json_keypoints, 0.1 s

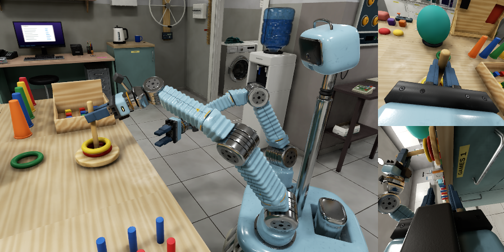R 544 179 13, 24 97 0, 0 0 -100, 36. L 692 365 156, 78 54 -31, 57 -82 0, 17. Camera 160 959 459, 29 -86 -41, -95 -33 2
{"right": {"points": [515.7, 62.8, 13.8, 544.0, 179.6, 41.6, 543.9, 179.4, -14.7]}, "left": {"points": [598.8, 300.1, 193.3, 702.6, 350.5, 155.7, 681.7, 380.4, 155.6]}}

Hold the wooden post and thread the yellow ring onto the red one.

{"right": {"points": [515.6, 62.8, 13.9, 543.8, 179.5, 41.7, 543.7, 179.4, -14.6]}, "left": {"points": [600.6, 301.4, 185.4, 713.0, 340.0, 148.7, 675.3, 393.6, 148.4]}}
